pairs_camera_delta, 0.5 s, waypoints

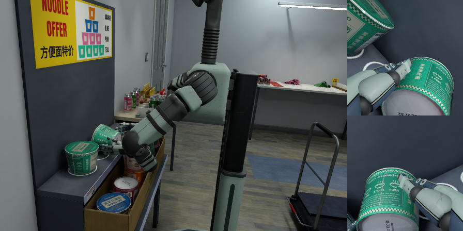R -257 99 1318, -49 47 -74, -85 -5 53, 37, tips 58 74 72, 28 118 84, 5 127 88, -19 119 84. L -281 128 1258, -31 -36 88, 93 -32 20, 35, tips 57 -74 72, 28 -118 84, 5 -124 91, -19 -120 84. Base. Camera 773, 7 -95 -29

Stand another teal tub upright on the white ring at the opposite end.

R: position x=-35 y=-33 z=+3 rotation rx=-10.5 ry=+8.3 rz=-29.1 grip=-1 thumb thumb_x=+0 thumb_y=+0 thumb_z=+0 index index_x=+0 index_y=+0 index_z=-1 middle middle_x=+0 middle_y=+0 middle_z=+0 ring ring_x=+0 ring_y=+0 ring_z=+0 | L: position x=-27 y=-35 z=-13 rotation rx=-10.5 ry=+9.1 rz=-29.0 grip=+1 thumb thumb_x=-1 thumb_y=+0 thumb_z=+0 index index_x=+0 index_y=+0 index_z=+0 middle middle_x=+0 middle_y=-2 middle_z=-3 ring ring_x=+0 ring_y=+1 ring_z=+0 | base forward=+0 left=+0 turn_left=+0.0
